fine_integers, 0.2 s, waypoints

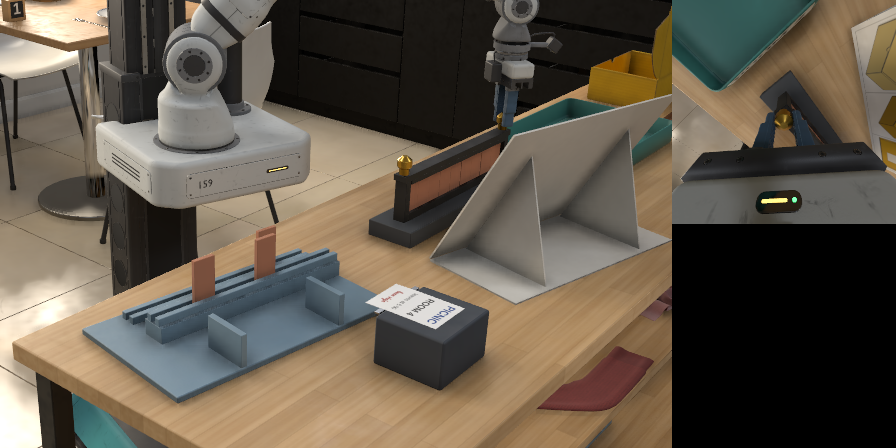R 359 516 142, 0 -1 -100, 96 -28 0, 24. Base. Camera 1706 -864 732, -74 54 -40, 58 82 4
35897,51562,14175,25102,18790,-51,2436,0,0,0

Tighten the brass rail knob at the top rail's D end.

35903,51571,14156,25288,18546,-55,39,-12,3,0
